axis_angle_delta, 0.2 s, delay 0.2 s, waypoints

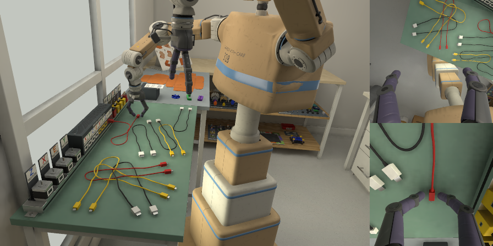R 389 -420 21, -9 -15 -98, 87 -50 0, 25, tips 0 -22 146, 0 21 146. L 377 160 363, 0 0 -100, 0 -100 0, 126, tips 0 75 146, 0 -74 147. Base. Camera 642 881 583, -34 -84 -42, -94 35 5

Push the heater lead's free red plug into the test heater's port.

right position: 0.0 -0.1 -0.7; rotation: -0.23 -0.94 0.24 0.2; gripper: 1.7; thumb: 0.0 0.4 0.0; index: 0.0 -0.5 0.0
left position: 0.0 0.0 0.0; rotation: -0.82 -0.56 0.06 0.1
base: 0.1 0.0 0.0
